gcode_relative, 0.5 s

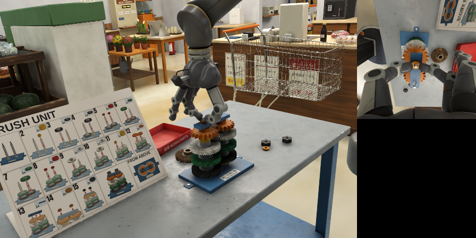R 482 325 983, 2 0 -100, 98 21 2, 13, tips 0 -21 158, 30 100 174, 0 15 160, -30 100 173. Base. Camera -225 771 1306, 83 -43 -35, -49 -87 -9

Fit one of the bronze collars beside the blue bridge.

G91 G1 X0.0 Y0.0 Z0.0 A0.0 B0.0 C0.0 S25.0
M100 (thumb) 0.0 -11.9 2.1
M100 (index) 0.0 6.1 -3.6
M100 (middle) 0.0 12.8 1.9
M100 (ring) 0.0 6.0 -3.5
